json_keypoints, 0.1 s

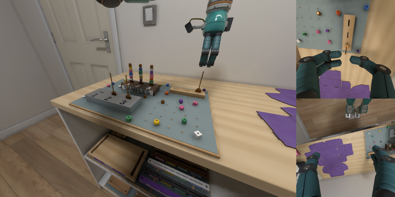R 370 -171 388, 0 0 -100, 0 100 0, 126, tips 0 -75 146, 12 74 147, -12 74 147. L 583 87 124, -6 -3 -100, 98 19 -7, 17, tips 0 18 130, 12 -17 131, -12 -16 131. Base. Head 34 29. Camera 178 51 192, 73 49 -48, 56 -83 0
{"right": {"points": [370.9, -171.2, 507.6, 370.4, -244.3, 387.6, 370.5, -98.2, 387.6], "thumb": [0.0, -74.9, 145.6], "index": [11.5, 73.7, 146.7], "middle": [-11.5, 73.7, 146.7]}, "left": {"points": [590.3, 90.8, 243.3, 601.1, 90.9, 122.3, 564.4, 83.9, 124.8], "thumb": [0.0, 17.9, 129.7], "index": [11.5, -16.9, 130.8], "middle": [-11.5, -16.4, 131.0]}, "base": [0.0, 0.0, 0.000], "head": [0.593, 0.504]}

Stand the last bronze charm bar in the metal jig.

{"right": {"points": [371.1, -171.3, 507.6, 370.6, -244.4, 387.6, 370.8, -98.3, 387.6], "index": [11.5, 73.6, 146.8], "middle": [-11.5, 73.6, 146.8]}, "left": {"points": [589.8, 90.6, 228.8, 600.8, 90.6, 107.8, 564.1, 83.5, 110.3], "thumb": [0.0, 18.4, 129.6], "index": [11.5, -17.3, 130.7], "middle": [-11.5, -16.3, 131.1]}, "base": [0.1, 0.0, 0.000]}
